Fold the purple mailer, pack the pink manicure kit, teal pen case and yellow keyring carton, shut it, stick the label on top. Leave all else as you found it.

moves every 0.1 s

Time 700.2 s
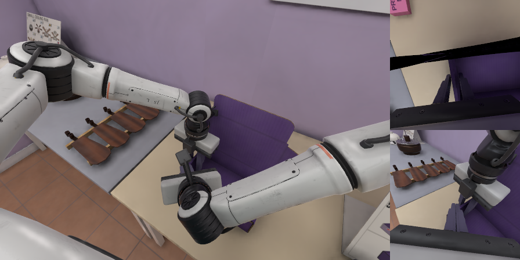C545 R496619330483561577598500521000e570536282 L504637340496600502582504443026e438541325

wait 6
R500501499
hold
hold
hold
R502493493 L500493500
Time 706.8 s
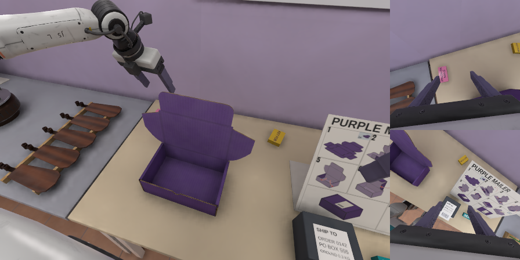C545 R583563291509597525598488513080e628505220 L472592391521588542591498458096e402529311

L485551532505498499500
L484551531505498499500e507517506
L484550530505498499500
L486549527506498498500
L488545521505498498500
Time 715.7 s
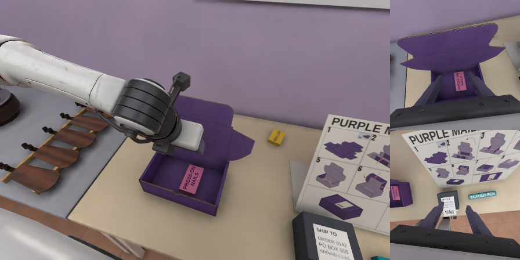C545 R604583281493600507581509442070e635520206 L497595331516588545594500467080e414527317

R533534485494528509500 L482445498490500504500
R533535486494528509500 L482448498490500504500
R533535486494528509500 L483454498490500503500
R533535487494527509500 L485461498491500503500
R531536488494527509500 L488471499493499503500e498488495
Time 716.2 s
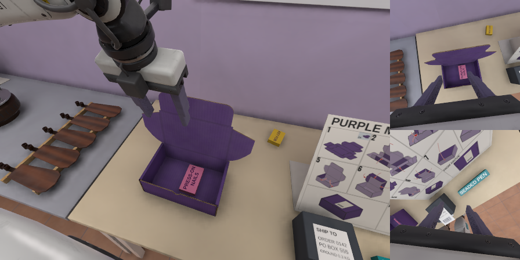C545 R622602274477597503539512409070e636530197 L488569329511595529594499467080e406517311

R528538489494528509500 L492479500494499502500e500491497
R526538490494528509500 L496489500e502495499
R523537491494526508500 L498497500499500501500e501498500
R519535493495523507500
R515533495497518506500e501512504 L500500500e499500500
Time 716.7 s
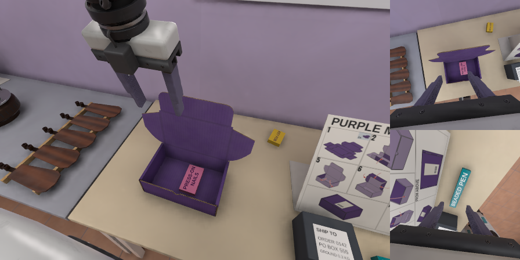C545 R634620269464593506493504400070e637535197 L485563329509597524594499467080e406515310

R510528497498512503500
R505522499499506501500
R502511500500503500500
hold
hold
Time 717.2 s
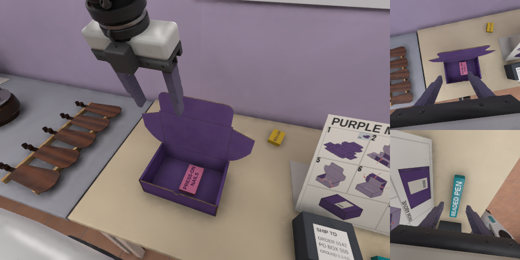C545 R638632268460591510476500403070e637538199 L485563329509597524595499467080e406515310

hold
hold
hold
R500500501
hold
R499500501
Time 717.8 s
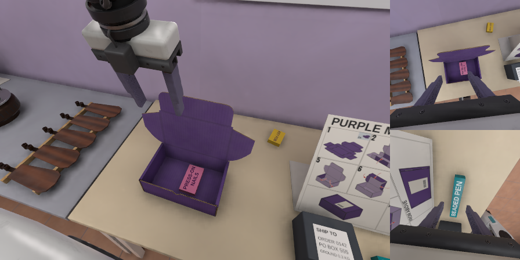C545 R638632268461591510476500403070e637538199 L485563329509597524595499467080e406515310

hold
R500499500
hold
R500505499
R500513499
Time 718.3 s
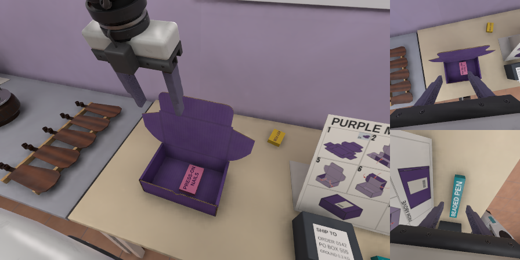C545 R638632268461591510476500403070e637538199 L485563329509597524595499467080e406515310

R501517499
R501516499500499500500
R501514499
R500513499
R500509499
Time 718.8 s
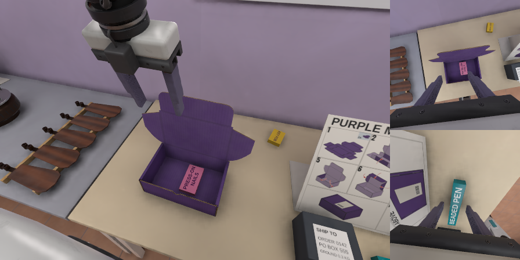C545 R638641267460591509477500403070e637541203 L485563329509597524595499467080e406515310

R500504499
hold
hold
R500500500500500500460
R500500500500500500460
R500500500500500500460
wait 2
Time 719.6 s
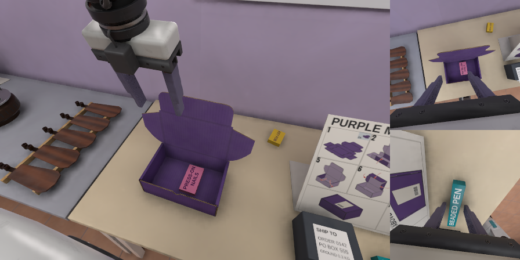C545 R638642267461591509477500403045e637541203 L485563329509597524595499467080e406515310

R500500500500500500460
R500500500500500500466
hold
hold
hold
R500493500
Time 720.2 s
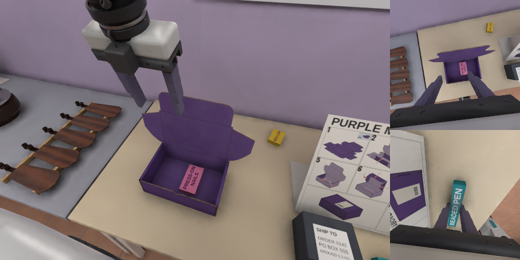C545 R638641267460591509477500403029e637541203 L485563329509597524595499467080e406515310

R499482500
R495469502500500501500 L500500500
R487459503499501502500
R474457507498501502500
R459461513498500502500
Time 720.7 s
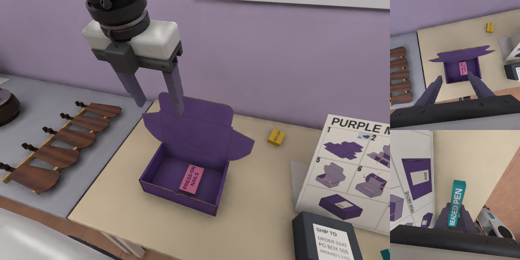C545 R632625269460591509476499403029e636538196 L486563329509597524595499467080e406515310

R448468519497500502500
R443475523497501502500e501491515
R442481525e501488521
R441486525499501501500
R440489526
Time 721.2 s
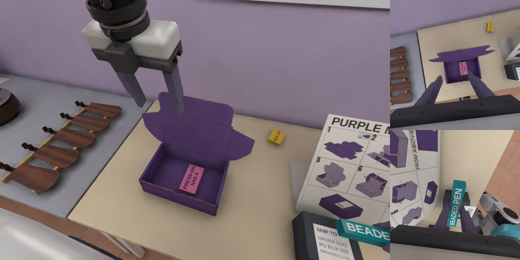C545 R602611280459591506475495403029e637532204 L485563329509597524595499467080e406514310

R439492525
R438495523499501501500
R438497522e492489545
R437498520e488489547
R436499518e483490549
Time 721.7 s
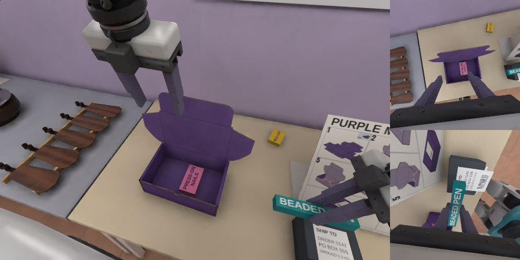C545 R572609291459591504474493404029e633527227 L486563329509597524595499467080e406515310

R435500515
R435501513
R434501513501501501500
R434501513e464491548
R435500516502502501500
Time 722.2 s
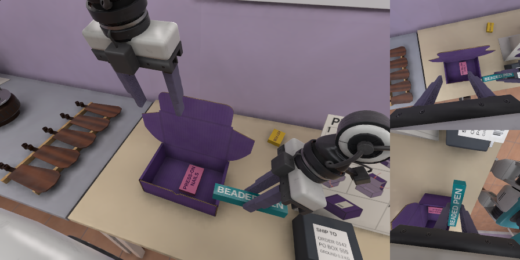C545 R533609299459591505474493404029e618523254 L486563329509597524595499467080e406514310

R437499521503502500500
R439499525503502500500
R442500531503502500500
R449503533503503500500
R459507533503503499500e455505522
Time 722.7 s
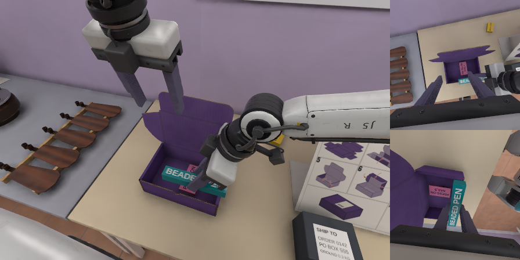C545 R501610312460591509470497405029e591522274 L486563329509597524595499467080e406514310

R473512526503502499500
R486517516503501500500
R496516508
hold
R501502502
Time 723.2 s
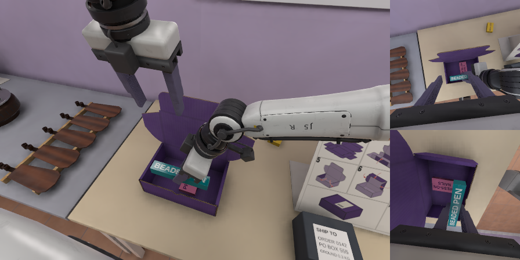C545 R493617319461591513468500405029e581526279 L486563329509597524595499467080e406515310

hold
hold
R501510502
R501520504500501499500
R501526505
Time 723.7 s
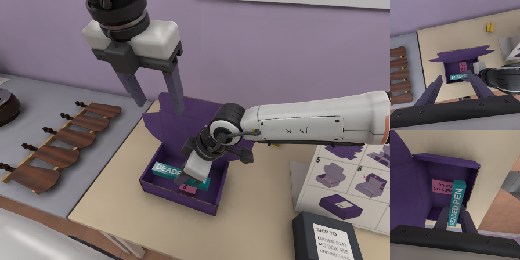C545 R493621320462591513468500405029e580529279 L486563329509597524595499467080e406515310

R502526506
R502524505
R501519504
R501515502
R501512500
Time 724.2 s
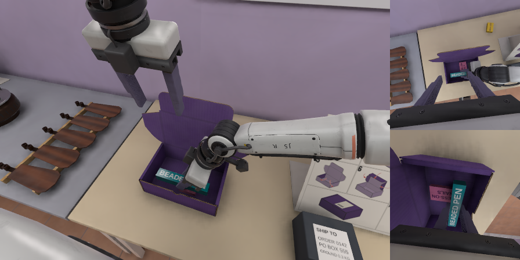C545 R494632323462591513467500405029e578537280 L486563329509597524595499467080e406515310

R500510500
R500509500500500500515
R500505500
hold
hold
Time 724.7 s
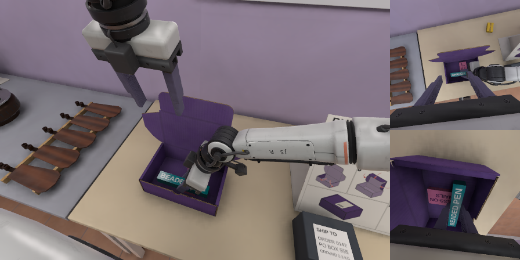C545 R494636323462591513467500405029e577539281 L486563329509597524595499467080e406515310

hold
hold
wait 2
R500489500
R500476500500500500536
R502464499
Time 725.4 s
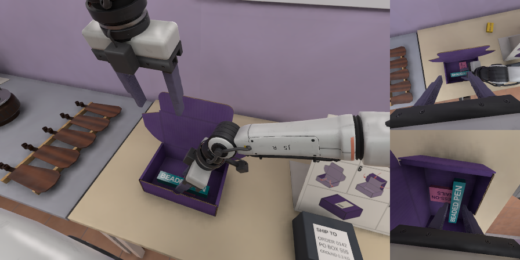C545 R494631323462591514467500406044e578536280 L486563329509597524595499467080e406515310

R507457496
R517453489500500499500e521464489
R528454481500500498500e528461483
R537459475500500497500
R543465473499500497500
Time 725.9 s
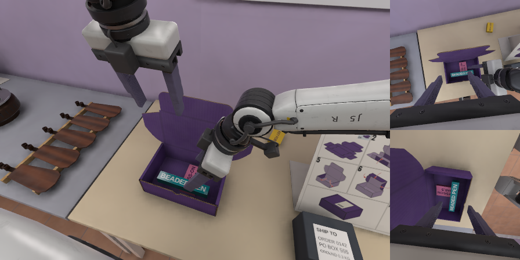C545 R506607315464592515467502406080e592518273 L486563329509597524595499467080e406515310

R547468474499499497500
R549469476500499497500
R551469478500500496500e537481460
R552469481500500495500e533483458
R554470485500501493500e529487458
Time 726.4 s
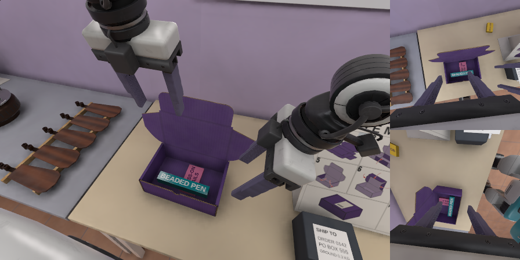C545 R532590303470594516467506406080e613507252 L486563329509597524594499467080e406515310

R555470488501501492500e523490459
R556469490501501489500e517488462
R557469489501502487500e512487464
R556469487502503485500
R554471485502504485500
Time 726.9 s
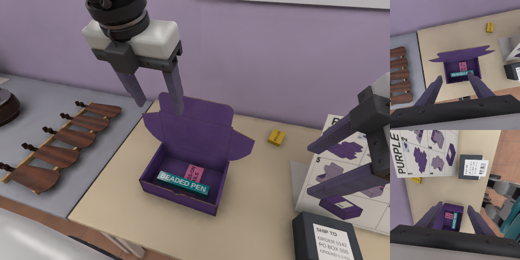C545 R562573297490597521466517407080e623501230 L486563329509597524595499467080e406515310

R548476486502504487500
R541481489501504489500
R532486493500504492500e502496484
R524490496500503494500
R513495498
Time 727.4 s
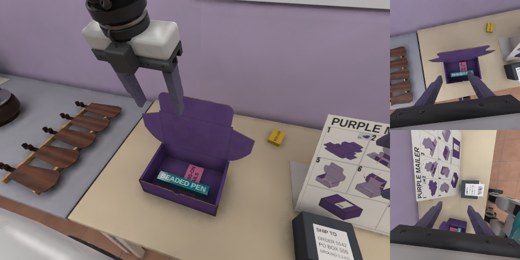C545 R581564292507597524464525410080e626500218 L486563329509597524595499467080e406515310

R504499500500501498500
hold
R500500500
B500500499
B501500490
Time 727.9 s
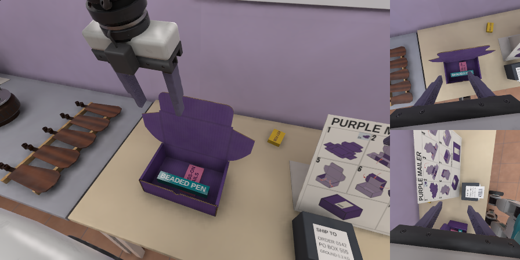C545 R583563292510597524463526411080e626499218 L486563329509597524595499467080e406515310

B503500473
R501501500 L501500500 B505500455
L502500500 B507500444
R501501499 L502500500 B507499441
B507499446
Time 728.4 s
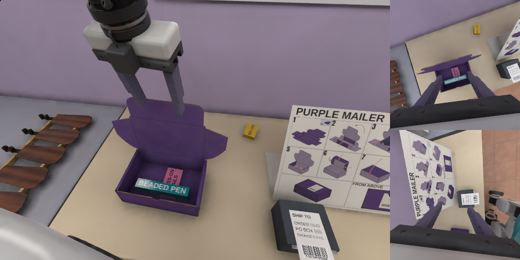C545 R583563291510597524463526411080e626500218 L486563329509597524595499467080e406514310

B505500457
L499500500 B503500475
L498500500 B501500492
R499499501 L498500500 B500500499
B500500498
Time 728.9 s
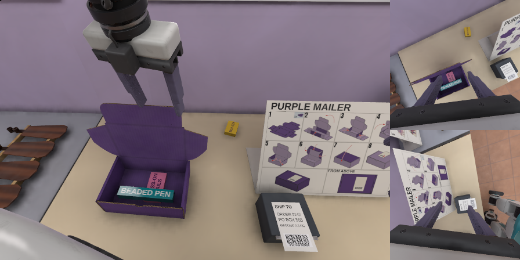C545 R583563291510597524463526411080e626500218 L486563329509597524595499467080e406515310

B500500496
B500500494
B501500493
B501500491
L500500500 B501500490
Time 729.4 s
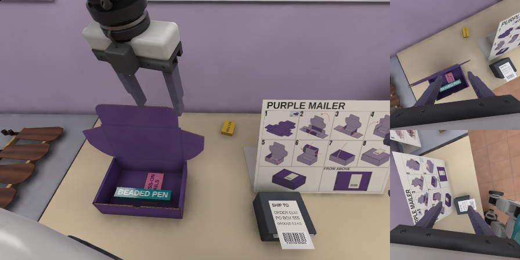C545 R583563292510597524463526411080e626500218 L486563329509597524595499467080e406515310

B501500489
B502500488
B502500486
B502500485
B502500485
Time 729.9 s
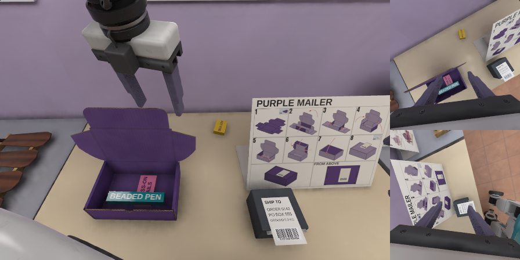C545 R583563292510597524463526411080e626499218 L486563329509597524595499467080e406515310

B502500484
B502500483
B502500483
B502500483
B502500483
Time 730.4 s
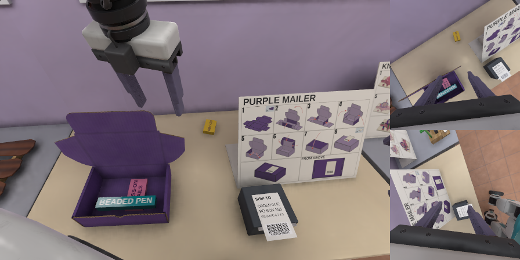C545 R583563292510597524463526411080e626500218 L486563329509597524595499467080e406515310

B502500482
B502500482
B502500483
B502500483
B502500483
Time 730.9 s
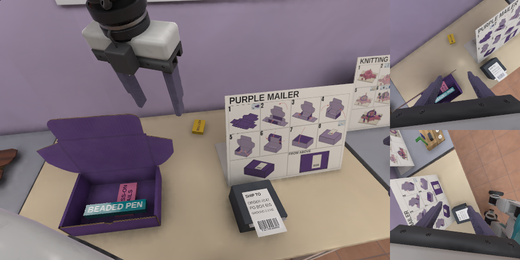C545 R583563292510597524463526411080e626500218 L486563329509597524595499467080e406515310

B502500484
B501500485
B501500486
B502500487
B502500488
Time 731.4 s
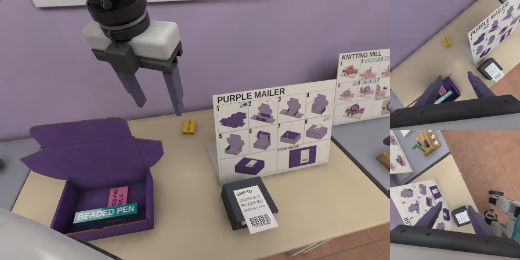C545 R583563292510597524463526411080e626500218 L486563329509597524595499467080e407515311

B501500489
B501500490
B501500491
B501500492
B501500494
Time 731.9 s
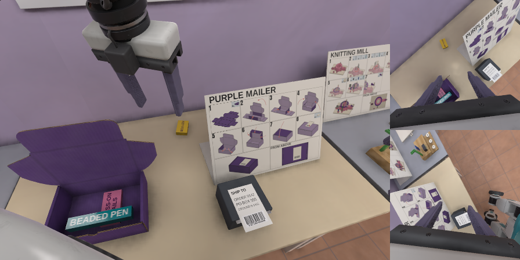C545 R583563292510597524463526411080e626500218 L486563329509597524595499467080e406515310

B500500496
B500500498
hold
hold
hold
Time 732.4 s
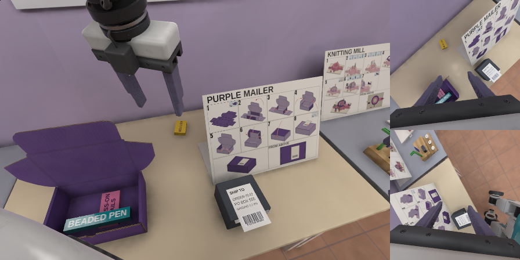C545 R583563292510597524463526411080e626499218 L486563329509597524595499467080e406515310

hold
hold
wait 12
L500508508499498500508
L500516517498497500500
L500524526498496500500
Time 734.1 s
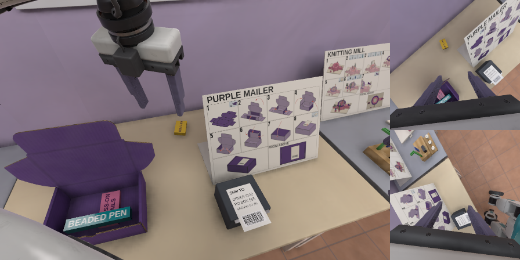C545 R583563292510597524463526411080e626500218 L486568334508597522595498470088e406516311

L500530532498495500500
L499535538497494500500
L498539543497494500500
L497542545498494500500
L497543545499495500500e510514508
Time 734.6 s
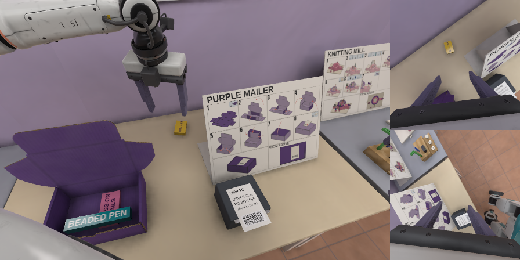C545 R583563292510597524463526411080e626500218 L485586354506598518598498480088e410525315

L498542545500495500500
L500542546501495500500
L502543546501496501500
L503543545501496501500
L505543543502496500500
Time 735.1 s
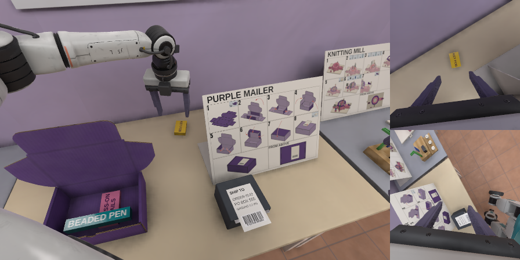C545 R583563292510597524463526411080e626499218 L485612380503599517599499489088e423534322

L507542540503496500500
L507539532503496501500
L507535523503497501500
L505528514503498500500
L502521507
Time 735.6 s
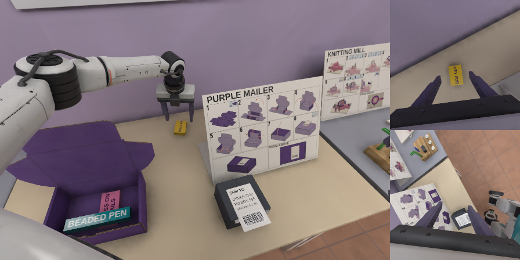C545 R583563292510597524463526411080e626499218 L487630393501598520600500495088e438545325

L501511502
hold
L500500500
hold
L500502500
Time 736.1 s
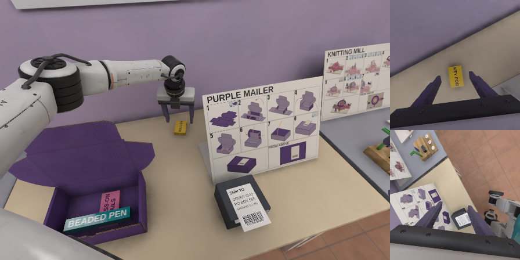C545 R583563292510597524463526411080e626499218 L487632393501598521600500495088e439547325

L501509500
L501516500
L501517501
L501515501
L501513500
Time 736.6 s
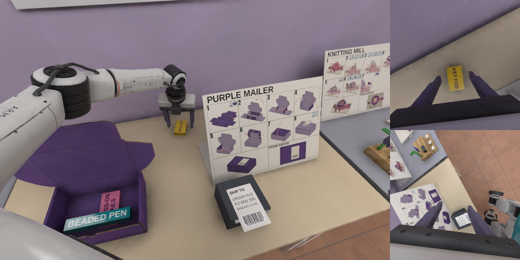C545 R583563292510597524463526411080e626499218 L488640393501598520600500495088e441551324

L501511500
L500507500
L500502500
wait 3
L500500500500500500460
L500500500500500500460
L500500500500500500460
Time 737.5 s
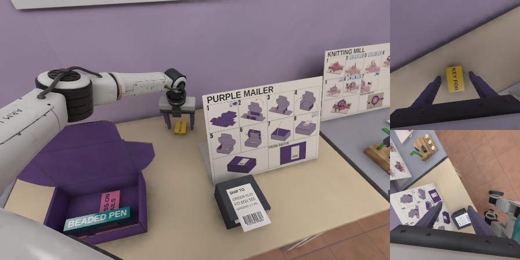C545 R583563292510597524463526411080e626499218 L488642393501598521600500495088e442552324

hold
L500500500500500500460
L500500500500500500460
L500498500500500500490
L500489499500500500490
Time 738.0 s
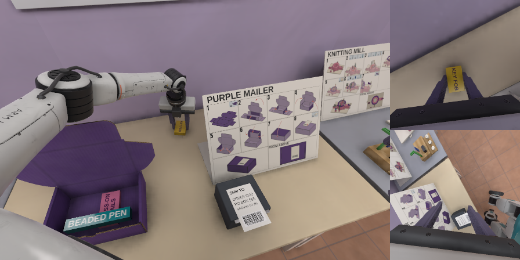C545 R583563292510597524463526411080e626500218 L488642393501598521600500495046e442552324

L499478498500500500490
L497468493500501499500
L495461487500502498500
L492457477499503497500
L490455469499505497500e458473492
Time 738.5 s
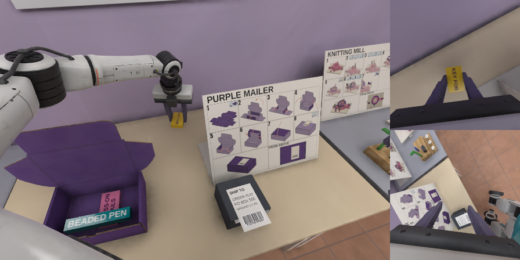C545 R583563292510597524463526411080e626500218 L486624388504598521600497492046e429542323

L491455463499506497500
L492456460500505497500
L496456459501505497500
L499455459502506498500
L503455460503508499500
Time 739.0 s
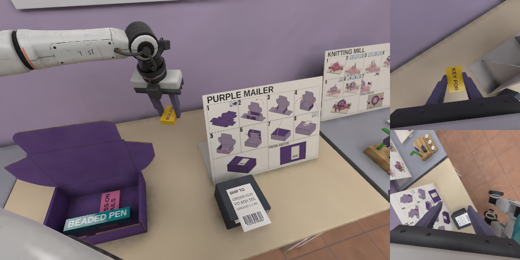C545 R583563292510597524463526411080e626500218 L483600367512596524598492481046e409531315

L505456460503509500500
L507456460504509501500
L508457460504510501500e495481493
L506459460504510502500
L505461460505509502500
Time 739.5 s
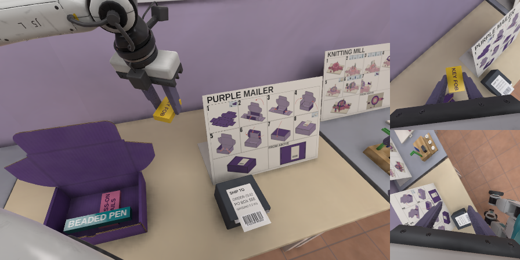C545 R583563292510597524463526411080e626500218 L486577345516594530593496464046e403523310

L503467464505508502500
L501473470505507502500
L501480477504505501500
L501486483503503501500
L500493491501502501500
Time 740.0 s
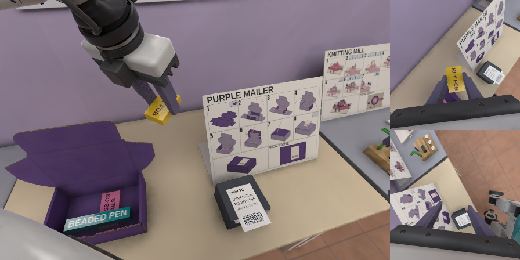C545 R583563292510597524463526411080e626500219 L487563330517591537589502454046e403517308

hold
L500500500
hold
B499500501
B494500510
